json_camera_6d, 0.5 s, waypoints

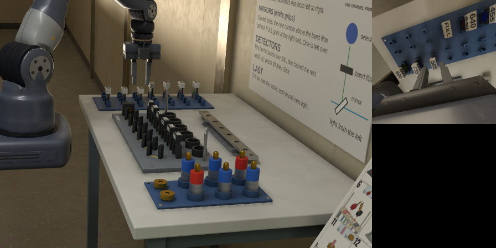R -144 -137 1847, -6 96 29, 96 -3 28, 31. Base. Camera 505, 6 -95 -29
{"arm": {"position": [-0.144, -0.137, 1.847], "rotation": [-0.271, -0.293, 0.917, 0.961, -0.026, 0.276], "gripper": 0.031}, "base": [0.000, 0.000, 0.000]}

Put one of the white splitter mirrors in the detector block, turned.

{"arm": {"position": [-0.145, -0.108, 1.855], "rotation": [-0.279, -0.300, 0.912, 0.959, -0.031, 0.283], "gripper": 0.031}, "base": [0.000, 0.000, 0.000]}
